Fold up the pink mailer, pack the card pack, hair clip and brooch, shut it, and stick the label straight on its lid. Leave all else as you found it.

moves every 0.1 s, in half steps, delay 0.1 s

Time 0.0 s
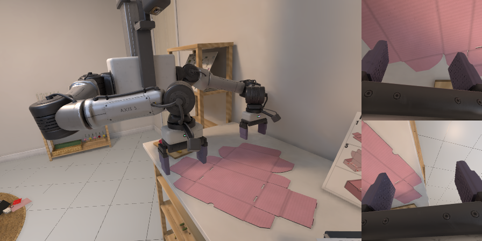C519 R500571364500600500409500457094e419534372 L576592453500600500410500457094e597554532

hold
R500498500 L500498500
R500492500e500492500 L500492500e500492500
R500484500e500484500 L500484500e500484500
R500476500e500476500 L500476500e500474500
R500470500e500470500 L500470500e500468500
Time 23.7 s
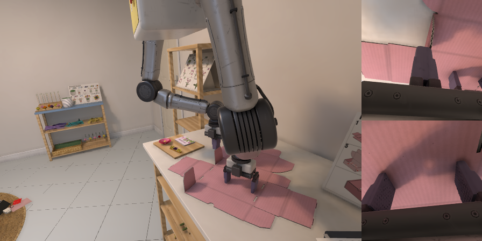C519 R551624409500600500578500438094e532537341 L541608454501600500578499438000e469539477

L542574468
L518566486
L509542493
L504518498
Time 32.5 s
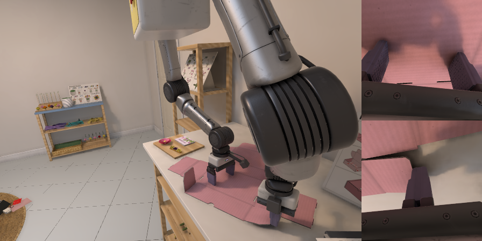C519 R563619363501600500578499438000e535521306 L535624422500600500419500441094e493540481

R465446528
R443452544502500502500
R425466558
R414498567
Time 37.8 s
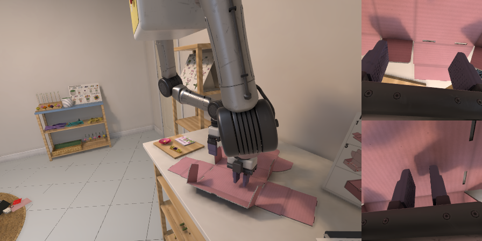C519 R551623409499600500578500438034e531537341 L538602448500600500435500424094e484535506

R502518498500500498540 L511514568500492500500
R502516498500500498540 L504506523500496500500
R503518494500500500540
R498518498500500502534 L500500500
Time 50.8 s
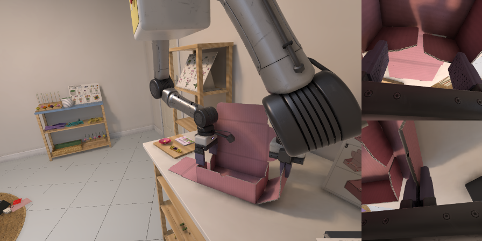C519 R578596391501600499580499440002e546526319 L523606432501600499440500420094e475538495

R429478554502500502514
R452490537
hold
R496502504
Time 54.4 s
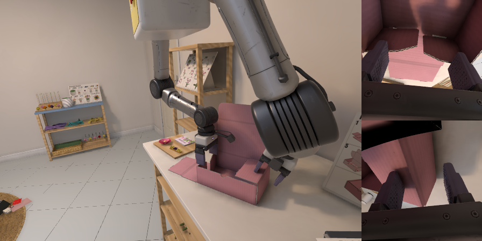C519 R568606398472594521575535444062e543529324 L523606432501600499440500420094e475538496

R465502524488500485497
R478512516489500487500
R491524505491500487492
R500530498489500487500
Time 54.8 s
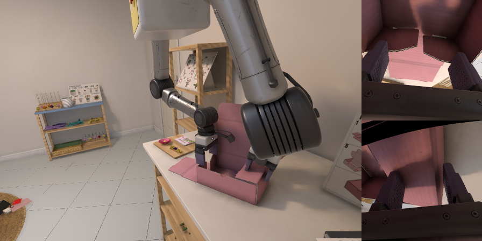C519 R564608402483598514578522441054e540531327 L523606432501600499440500420094e475538495

R502530496487500487488
R505528494487498487500
R505530494490500485490
R507528495488500481495
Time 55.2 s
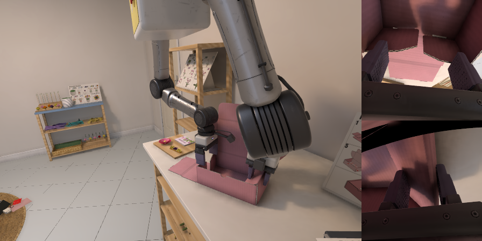C519 R565613400494600505580508440037e539533330 L523606432501600499440500420094e475538495

R505524494484500480500
R507522495482500478500
R507518495484500478493
R507512493489500487500
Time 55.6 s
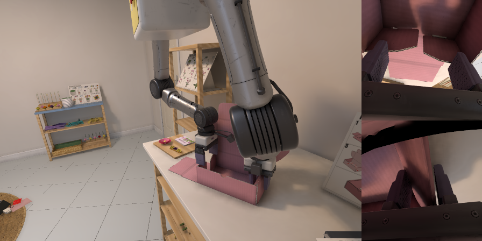C519 R566618400509599494580489440037e536535334 L523606432501600499440500420094e475538495

R509506493494500495485
R511502491
R511502491500500500472
R513502489
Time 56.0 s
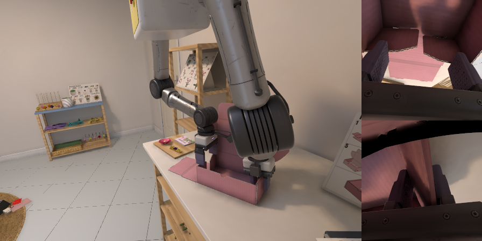C519 R567619399511599492579487441030e536535335 L522606432501600499440500420094e475538495

R511502491
R507504495e508498499
R507506495e508498501
R507510493
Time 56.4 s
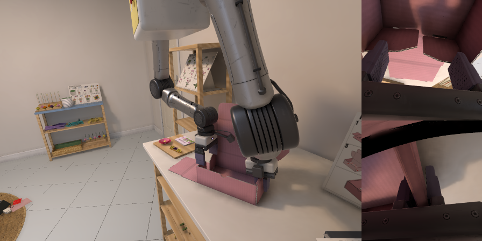C519 R568619398509599493580488440015e538534334 L522606432501600499440500420094e475538496

R507516493
R507520493
R507526493
R509532493
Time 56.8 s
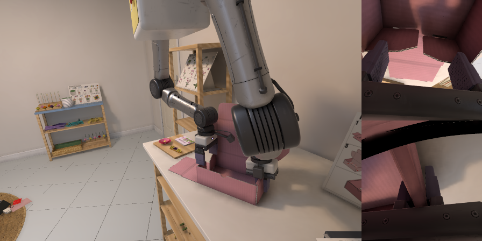C519 R569620398509599493579488440015e538534335 L522606432501600499440500420093e475537496

R509534491
R509532491
R509528491
R507518491
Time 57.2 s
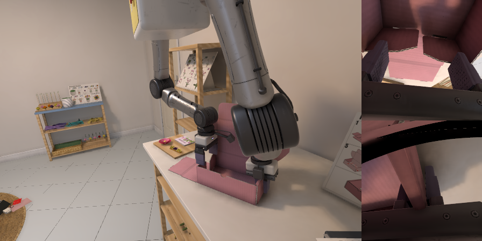C519 R569621398509599493580489440014e538534335 L522606432501600499440500420094e475538496

R507506493
R507504493
hold
hold
L484486514502480502500e481494512
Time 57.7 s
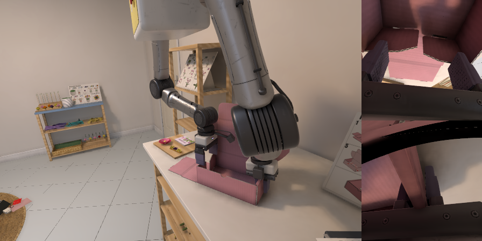C519 R569621398509599493580489440014e538535335 L523606432501600499440500420093e475538495

L471462523500460502483
L463464524498448500500
L459486526498442500500
L455502525498438500500
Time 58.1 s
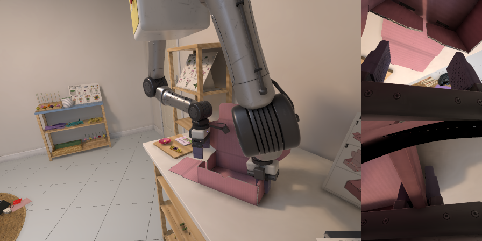C519 R569621398509599493580489440014e538535335 L515600437500600499472499404080e462535498

L457506525498438500500
L459512528498438498500
L463516528496438498500
L465520526496440500500e447478492
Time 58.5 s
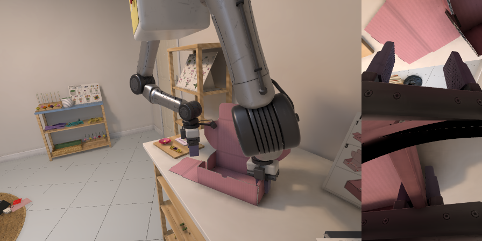C519 R569621398509599493580489440014e538534335 L506602443502600497519496402076e447530496

L467524526498440500500e451480488
L469530529498440500500
L471536529498438500500
L473538529498438498500
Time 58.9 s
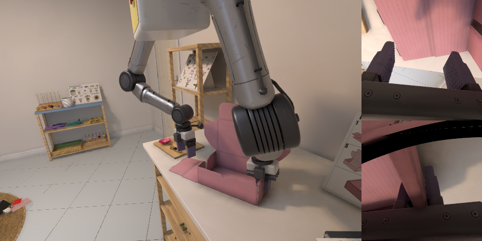C519 R569621398509599493580489440014e538535335 L499609449504600496561495421076e437526492

L475536525498444498500
L484522516498466500500
L495508506
L502502500
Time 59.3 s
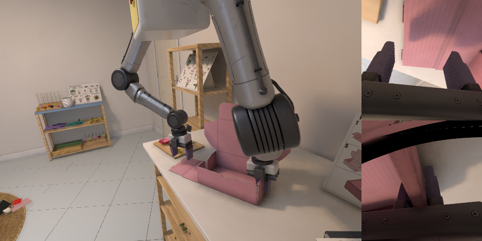C519 R569621398509599493580489440014e538535335 L496613453505600496580493440076e432524488

hold
L500500500500500500500
L500500500
L500500498
L502502496
hold
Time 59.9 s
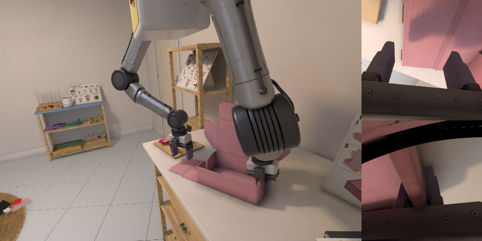C519 R569621398509599493580489440014e538535335 L496614452505600496580493440076e433524487

hold
hold
L500534500
L500564500e531520489
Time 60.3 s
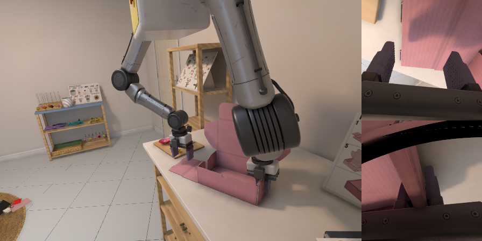C519 R569621398509599493580489440014e538534335 L496616452505600496580493440076e434525487

L502554498e527518493
L502526500
L505508494
L511502491
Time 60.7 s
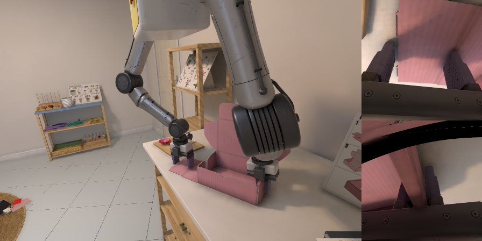C519 R569621398509599493580489440014e538535335 L497624452505600496580494440076e438528485

L511496491
L506492497
L506480497
L509470495
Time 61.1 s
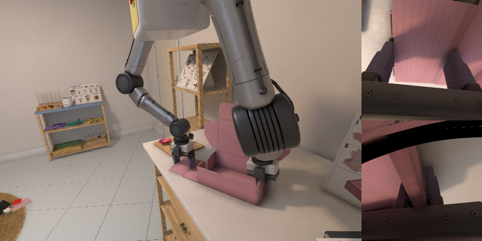C519 R569621398509599493579488440014e538534335 L498622451505600496580494440077e438528485

L513462491
L518458486
L524458483
L524464483
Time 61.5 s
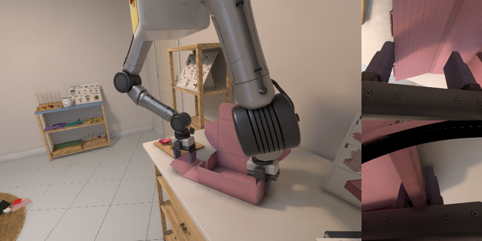C519 R569621397509599493580489440014e539534335 L500614449504600497580495440078e436527484

L498492502
L469524523
L467556524e504498519
L485568510
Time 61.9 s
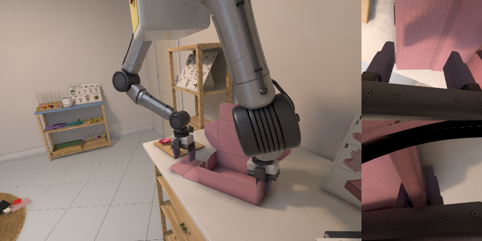C519 R570621397509599493580488440014e539534335 L497618452505600496580494440076e435526486

L504546498
L509512493
L509484493
L509468493
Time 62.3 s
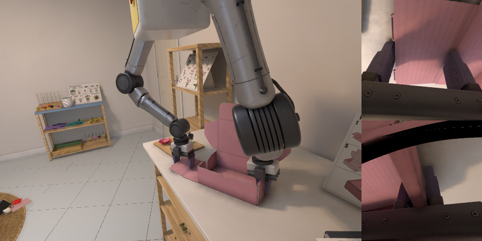C519 R570621397509599493580488440014e538534335 L498622451505600496580493440077e438528485

L518454486502500502500
L531446475504500504500
L546450465506500505500
L555464458506500505460
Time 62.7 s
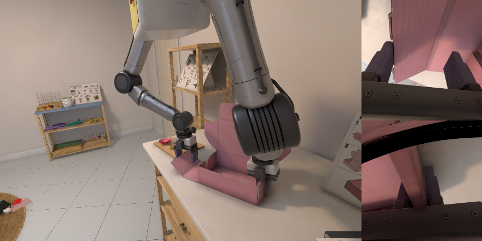C519 R570621397509599493580488440014e539534335 L503612447501600499580499440078e438528481

L544496467502500502460
L520522484500500500460e527514491
L498524500498500500460e511506505
L491516507498500498460
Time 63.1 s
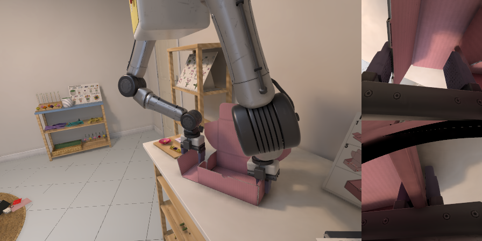C519 R570621397509599493580488440014e538534335 L508613443499600501580501440070e443531478

L483502512498500498460
L483500512500500500460
L491500507500500500466
hold
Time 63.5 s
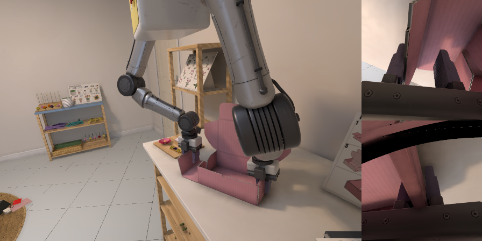C519 R570621397509599493580488440014e538534335 L505614446500600500580500440038e441530480

L500500500
L500500500500500500462
hold
hold
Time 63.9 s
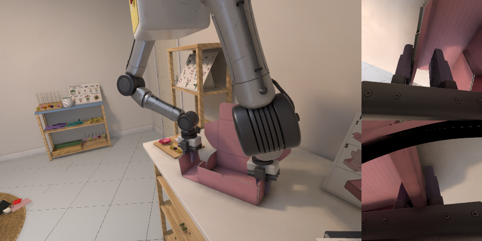C519 R570621397509599493580488440014e538534335 L505613446500600500580500440019e441530480

hold
hold
hold
hold
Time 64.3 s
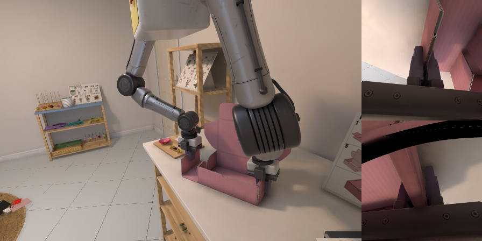C519 R570621397509599493580488440014e538534335 L505613445500600500580500440002e441530480

hold
L500482500
L502462498
L511446491
L522436482
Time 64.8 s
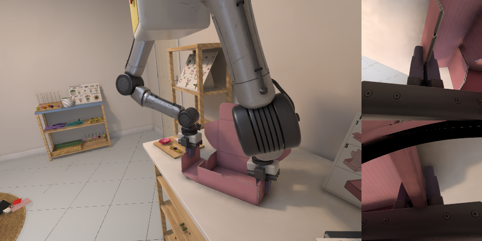C519 R570621397509599493580488440014e538534335 L507606445500600500580500440002e439529479

L538436470
L551444461e532518469
L564456451e549524461
L568474449498500498514
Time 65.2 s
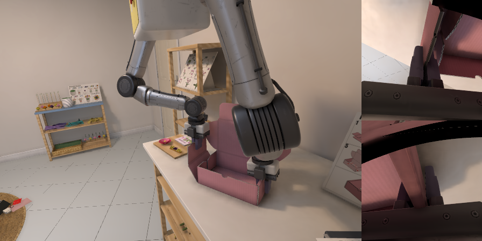C519 R569621398509599493580488440014e538534335 L517594437499600501580501440002e445532473

L546490465
hold
hold
hold
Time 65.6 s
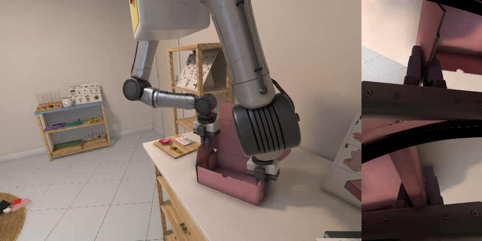C519 R570621397509599493580488440014e538534335 L523593432500600500580500440016e450534469

hold
L496496502
L480468514493500491500
L463444528486500480500
